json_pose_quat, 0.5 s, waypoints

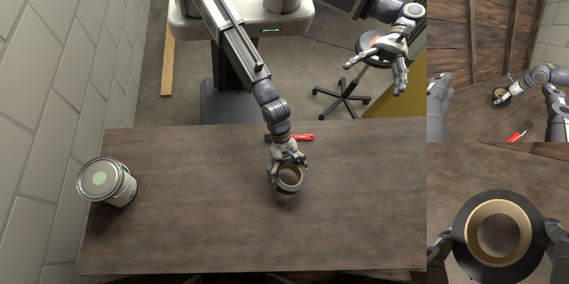R 735 131 75, 58 25 -77, 40 -92 0, 106, tips 0 -63 147, 12 60 147, -12 62 147. L 531 338 327, 79 -60 -11, -60 -80 3, 126, tips 0 75 145, 12 -74 147, -12 -74 147. Camera 975 -96 885, -42 -3 -91, 2 100 -5
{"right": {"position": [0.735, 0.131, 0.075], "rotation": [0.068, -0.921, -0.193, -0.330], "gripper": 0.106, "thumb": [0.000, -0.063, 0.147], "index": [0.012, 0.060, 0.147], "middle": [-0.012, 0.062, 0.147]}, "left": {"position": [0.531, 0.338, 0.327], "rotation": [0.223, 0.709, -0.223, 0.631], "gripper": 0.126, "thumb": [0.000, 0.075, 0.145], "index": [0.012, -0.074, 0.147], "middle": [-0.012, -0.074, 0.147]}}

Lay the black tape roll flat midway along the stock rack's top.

{"right": {"position": [0.760, 0.082, 0.044], "rotation": [0.055, -0.927, -0.161, -0.334], "gripper": 0.091, "thumb": [0.000, -0.029, 0.147], "index": [0.012, 0.034, 0.148], "middle": [-0.012, 0.033, 0.148]}, "left": {"position": [0.531, 0.337, 0.327]}}
